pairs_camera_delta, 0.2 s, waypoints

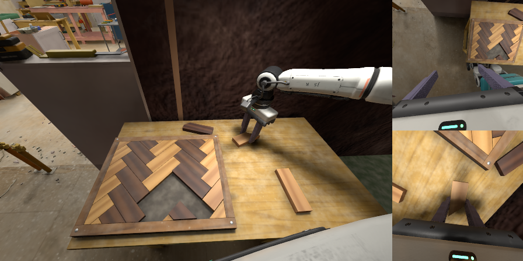R 223 22 616, 0 70 72, -46 -64 62, 45. L -436 -50 106, 0 70 72, 97 -17 17, 128. Base. Head -14 46. Camera 490, 0 -70 -72

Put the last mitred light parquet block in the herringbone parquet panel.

R: position x=-7 y=-19 z=-28 rotation rx=+0.0 ry=-2.6 rz=-2.7 grip=-10 | L: position x=+0 y=+0 z=+0
